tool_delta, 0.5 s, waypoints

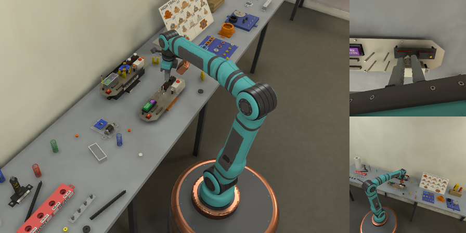R 32 1173 1377, 0 100 0, 27 0 96, 16. Camera 2125, 4 73 68, 100 -6 0

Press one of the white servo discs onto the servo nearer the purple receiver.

R499500513499501501484
